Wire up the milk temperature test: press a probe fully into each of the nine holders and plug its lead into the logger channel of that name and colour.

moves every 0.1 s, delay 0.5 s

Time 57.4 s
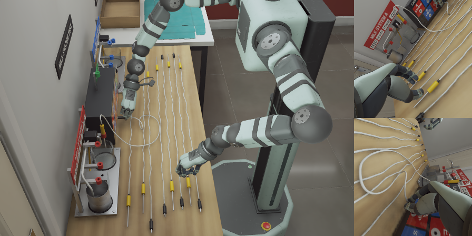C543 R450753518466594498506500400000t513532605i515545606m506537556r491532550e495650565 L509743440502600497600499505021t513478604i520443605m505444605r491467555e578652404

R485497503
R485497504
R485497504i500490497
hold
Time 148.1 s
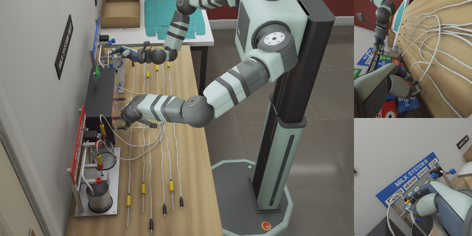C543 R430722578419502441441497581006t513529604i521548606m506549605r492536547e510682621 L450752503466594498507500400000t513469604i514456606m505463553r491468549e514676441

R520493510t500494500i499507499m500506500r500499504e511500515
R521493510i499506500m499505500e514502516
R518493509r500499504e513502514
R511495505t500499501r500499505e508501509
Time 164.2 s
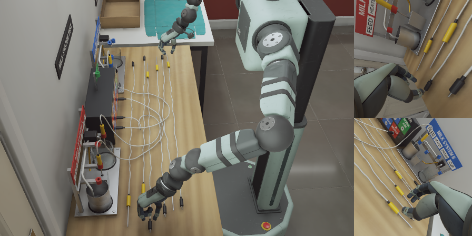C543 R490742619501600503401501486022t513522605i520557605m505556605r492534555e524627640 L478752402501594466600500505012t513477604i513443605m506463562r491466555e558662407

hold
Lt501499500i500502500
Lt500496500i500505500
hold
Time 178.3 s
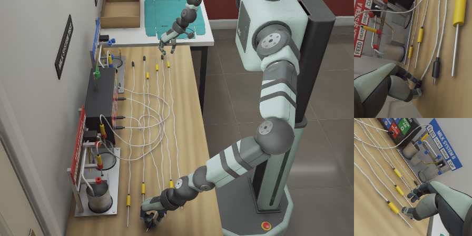C543 R490742619501600503401501486022t513522605i520557605m505556605r492534555e524627640 L479758403487594469592501462007t512475604i513447605m505464562r491466555e559665407

Lt501492497i501508497m500500499r500500499
Lt503485494i503514494m501500497r500500497
Lt503481492i503518492
Lt502488496i502511496m500500497
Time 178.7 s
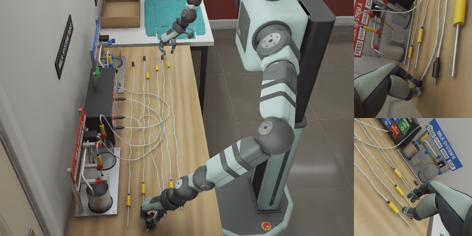C543 R490742619501600503401501486022t513522605i520557605m505556605r492534555e524627640 L479758403487594469592501462003t512473605i513450606m505464562r491466555e559665407

Lt502487495i500513494m500500497r500500498
Lt504486495i497515493r500500498
Lt505484494i500516493m500500497r500500498
Lt505486495i502513495r500502498
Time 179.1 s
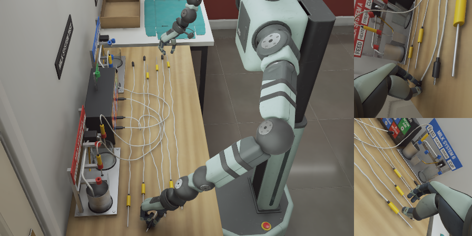C543 R490742619501600503401501486022t513522605i520557605m505556605r492534555e524627640 L478758403486594469592501462001t512471604i514452605m505464560r491466554e559665407

Lt505485495
hold
hold
hold
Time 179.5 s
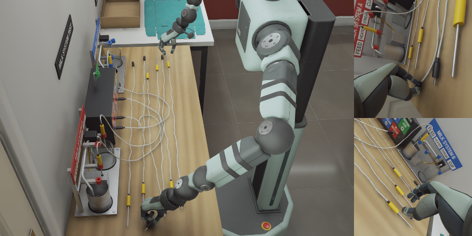C543 R490742619501600503401501486022t513522605i520557605m505556605r492534555e524627640 L479758403486594469592501462000t511471604i513453605m505464557r491466551e559665407

Lt504485495
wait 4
L500487501500501500500
L500472504500503500500
L500458509500506501500
L501452515500508500500
L502457528500510500500
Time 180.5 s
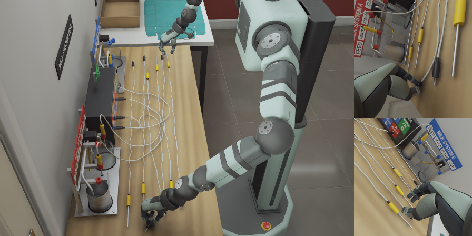C543 R490742619501600503401501486022t513522605i520557605m505556605r492534555e524627640 L479758403486594469592501462000t511471604i513453605m505463555r491468550e559665407

L502466540500512500500
L502476548500514500500
L501482552500514500500
L502485552500514500500
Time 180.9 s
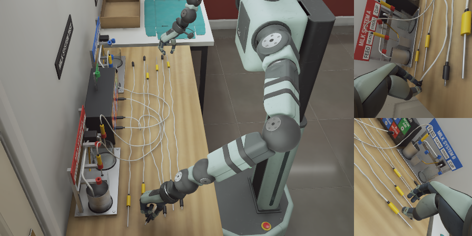C543 R490742619501600503401501486022t513522605i520557605m505556605r492534555e524627640 L478748405485594469591501458000t512470604i513452605m505463555r491468550e563660405

L502485553500514500500
L502485552500514500500
L502485552501514499500
L502485552501514499500e479507504
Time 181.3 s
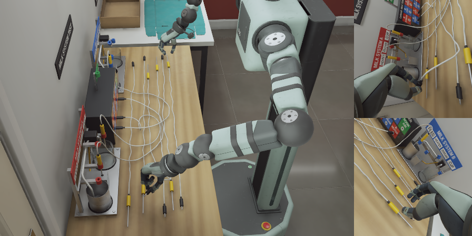C543 R490742619501600503401501486022t513522605i520557605m505556605r492534555e524627640 L479733421479594472582501442000t512470604i513452605m505463555r491468550e568655404

L501486553500514500500
L499493553500514500500
L495498553500513500500
L491506552501512500500
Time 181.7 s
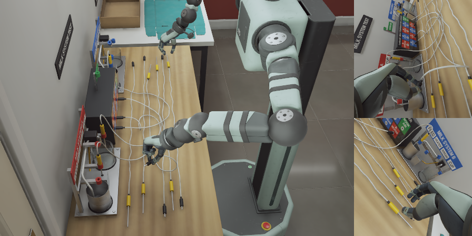C543 R490742619501600503401501486022t513522605i520557605m505556605r492534555e524627640 L479727443474594477568500427000t512470604i513452605m505463555r491468550e563655405

L488511551500511500500e458518522
L487514550500510500500
L487515550500510500500
L488515549500510500500
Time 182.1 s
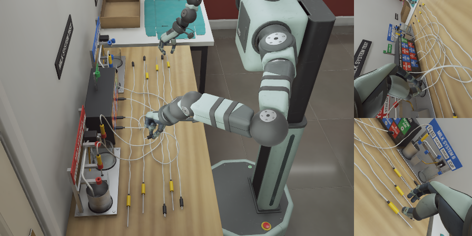C543 R490742619501600503401501486022t513522605i520557605m505556605r492534555e524627640 L478722466470594482551500414000t512470604i513452605m505463555r491468550e552658408

L488514549501510500500
L487515548501510501500e469514537
L485517547500510501500e472516540
L483522544500509500500e475516543
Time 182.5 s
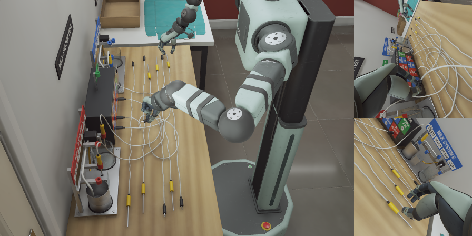C543 R490742619501600503401501486022t513522605i520557605m505556605r492534555e524627640 L473726489468594488536500407000t512470604i513452605m505463555r491468550e534665417

L481526539500508500500e479515543
L481527530500506501500
L483525521500504501500
L488519513
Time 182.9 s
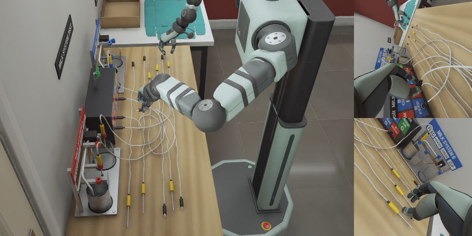C543 R490742619501600503401501486022t513522605i520557605m505556605r492534555e524627641 L467733510467594493521500402000t512470604i513452605m505463555r491468550e519670431

L493512508501501501500
L497506503
L499502501
L501500499500500500500
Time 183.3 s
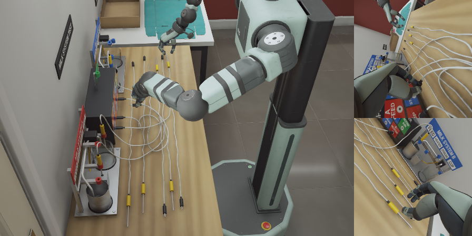C543 R489742619501600503401501486022t513522605i520557605m505556605r492534555e524627641 L458744527466594497509500400000t512470604i513452605m505463555r491468550e510676449

hold
hold
hold
hold
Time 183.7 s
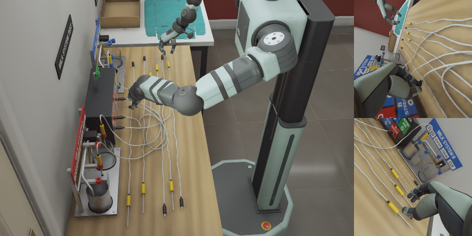C543 R490742619501600503401501486022t513522605i520557605m505556605r492534555e524627641 L454750532466594498507500400000t512470604i513452605m505463555r491468550e508679457

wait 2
L501498498
hold
L501499499
hold
L500500500
L493500499500497500500
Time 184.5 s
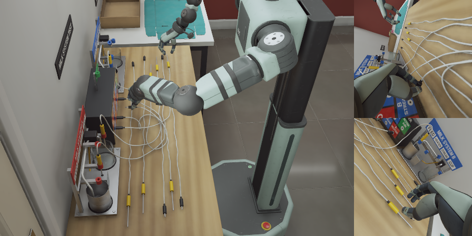C543 R490742619501600503401501486022t513522605i520557605m505556605r492534555e524627641 L454751532466594498507500400000t512470604i513452605m505463555r491468550e508679457

L485499498500494500500
L486499498500495500500
L491499499500497500500
L493499499
L494499499
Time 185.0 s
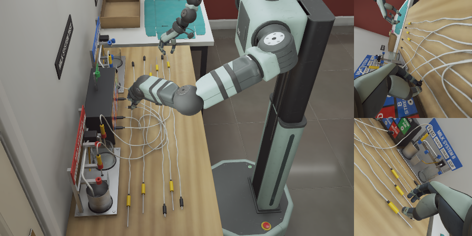C543 R490742619501600503401501486022t513522605i520557605m505556605r492534555e524627641 L453751532466594498507500400000t512470604i513452605m505463555r491468550e508679457

L496499499
L497499498
L499499499
hold
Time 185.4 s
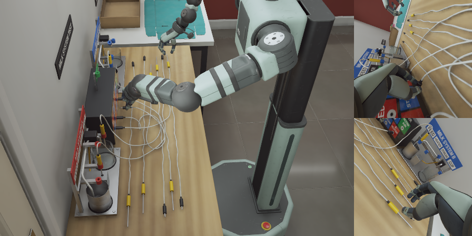C543 R490742619501600503401501486022t513522605i520557605m505556605r492534555e524627641 L447751531466594495514500401000t512470604i513452605m505463555r491468550e507678460

hold
hold
L498499498
L495498497
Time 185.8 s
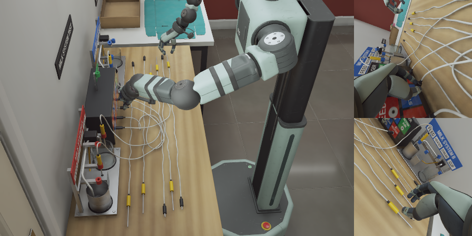C543 R490742619501600503401501486022t513522605i520557605m505556605r492534555e524627641 L445750531466594495514500401000t512470604i513452605m505463555r491468550e506678462

L494498497e500502506
L494498496
L495499497
L496500498
hold
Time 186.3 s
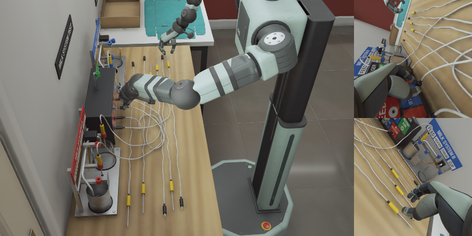C543 R490742619501600503401501486022t513522605i520557605m505556605r492534555e524627641 L445751531466594495514500401000t512470604i513452605m505463555r491468550e506678462

L498499499
L498499499
hold
hold
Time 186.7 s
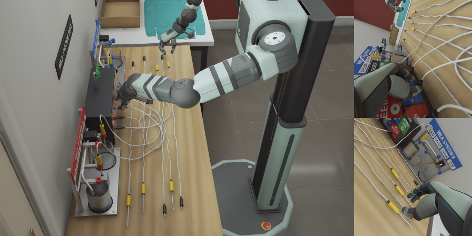C543 R490742619501600503401501486022t513522605i520557605m505556605r492534555e524627641 L443750531467594496513500401000t514470604i513452605m505463555r491468550e506678464

L500499498t500493498i501507498
L501499498t499500500i500501500
L502499498t500501500i500499500
L504500499
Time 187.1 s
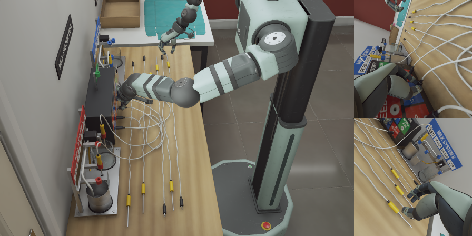C543 R490742619501600503401501486022t513522605i520557605m505556605r492534555e524627640 L443750531467594496513500401000t514470604i513453605m505463555r491468550e506678465

L508500499500503501500t501500500i500499500
L512500499500505500500t501501500
L511500499500505500500i500499500
L508500499500504500500i500499499
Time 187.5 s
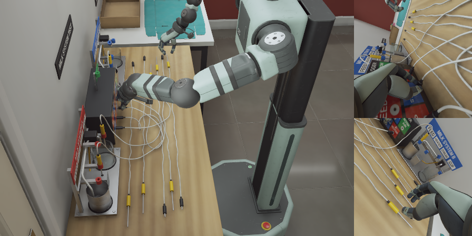C543 R490742619501600503401501486022t513522605i520557605m505556605r492534555e524627640 L443750531467594496514500401000t514471604i513452605m505464555r491468550e506678464

L504500499m500500501r500500501
Lt499500500i500498500m500499503r500499503
Lr500499504
Lt498500500m500499503
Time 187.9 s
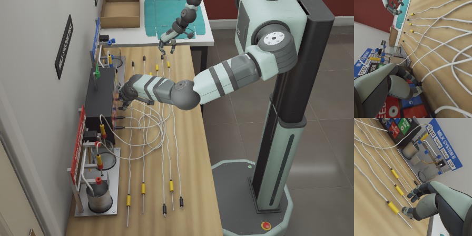C543 R489742619501600503401501486022t513522605i520557605m505556605r492534555e524627641 L445751531466594497510500401003t514472604i513450605m505464555r491468550e506678462

Lt499499500m500500505r500499504
Lt499495500i500504500m500501504
hold
Lt500495500
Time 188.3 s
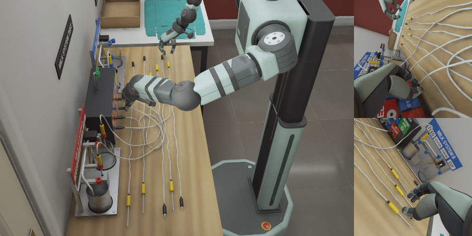C543 R490742619501600503401501486022t513522605i520557605m505556605r492534555e524627641 L447751531466594498507500400004t514473604i513450605m505463556r491468551e506678461

Lt500495500i500504500
Lt500495500i500504500
Lt500501500
Lt500493497i501506497r500500499
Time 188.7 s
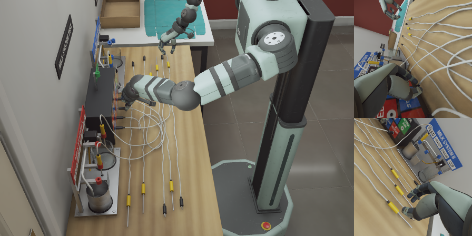C543 R490742619501600503401501486022t513522605i520557605m505556605r492534555e524627641 L447751531466594498507500400003t513472604i513449605m505463561r491467555e506678461

Lt501490497i502509497m500500498r500500498
hold
Li501507498m500500497r501500498
Lr500499498
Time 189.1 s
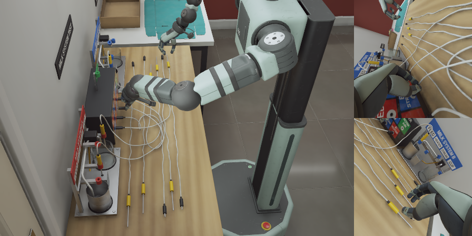C543 R490742619501600503401501486022t513522605i520557605m505556605r492534555e524627641 L447751531466594498507500400000t513467605i513453606m505464562r491467556e506678461

Lt500492497m500500498
hold
Lt500496498i501504498m499500500
Lt500504500i500498500m500500502r500501502
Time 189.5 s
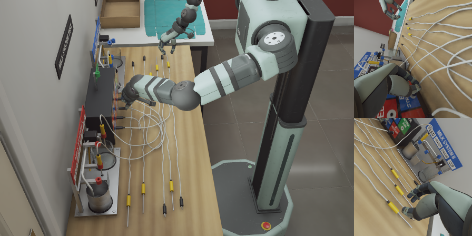C543 R490742619501600503401501486022t513522605i520557605m505556605r492534555e524627641 L447751531466594498507500400000t513466605i514454605m505464561r491467554e506678461

Lt500508500i499494500r500501503
Lt500509500i499493500m500500502
Lt500508500i499494500m500500502
Lt500503500i500497500
Li500499500
hold
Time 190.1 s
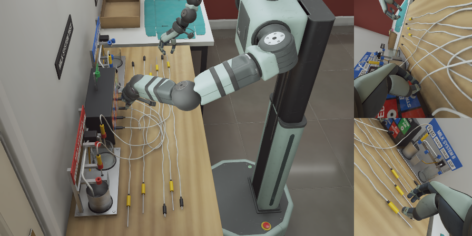C543 R490742619501600503401501486022t513522605i520557605m505556605r492534555e524627641 L447751531466594498507500400000t513467604i514453605m505464560r491466553e506678461

hold
hold
L501500499
hold
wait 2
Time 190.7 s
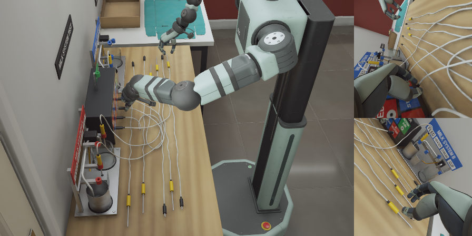C543 R490742619501600503401501486022t513522605i520557605m505556605r492534555e524627641 L447751531466594498507500400006t513474604i513448605m505463562r491467555e506678461

hold
Lt500497500i500502500
L501500499t500496500i500504500
Lt500496500
Lt500496500i501504500
Lt500496500i501504500
Lt500496500i501504500
Lt500499500i500501500
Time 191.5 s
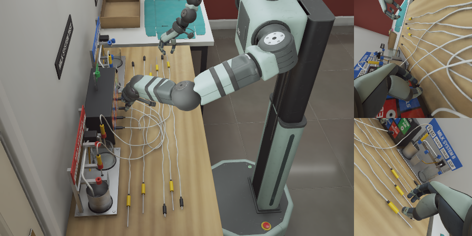C543 R490742619501600503401501486022t513522605i520557605m505556605r492534555e524627641 L447751531466594498507500400004t513473604i513448605m505463562r491467555e506678461

Lt501493497i501507497m500500499r500500499
Lt501486494i502514494m500500497r500500497
Lt502480492i503519492
Lt501484494i502515494m500500497
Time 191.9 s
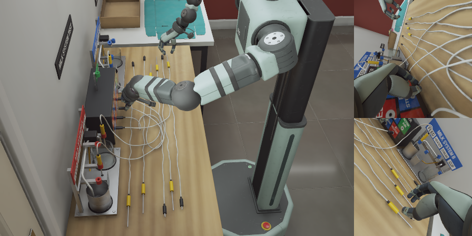C543 R490742619501600503401501486022t513522605i520557605m505556605r492534555e524627641 L447752531466594498507500400000t513469605i514452606m505463562r491467555e506678461

Lt501490497i502509497m500500497r500500498
Lt500493498i501507497r500500498
Lm500500497r500500498
Li501508497r500500498
Lt501492497m500500498r500499498
